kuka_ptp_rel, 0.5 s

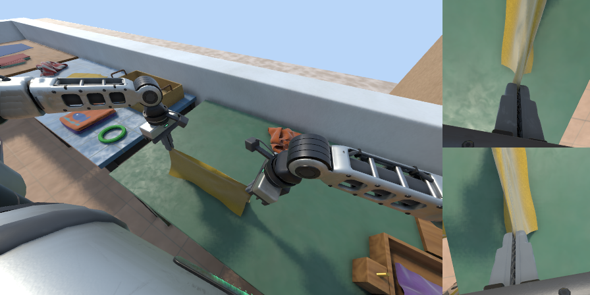R joints 67 25 -84 120 66 -77 11, 325 26 158, 6 34 -94, 99 -15 1, 2. L joints 85 76 -98 115 84 -79 -59, 373 341 155, 0 0 -100, -99 15 0, 2. Torso joints 478. Base. Head 23 48. Camera 113 30 549, 62 26 -74, 38 -92 0

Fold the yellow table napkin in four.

R: PTP_REL {A1 3.33, A2 19.28, A3 7.97, A4 13.15, A5 12.23, A6 -2.26, A7 -6.41}
R: GRIP(0.0)
L: PTP_REL {A1 5.08, A2 -10.55, A3 3.97, A4 8.61, A5 4.67, A6 -7.49, A7 18.59}
L: GRIP(0.0)
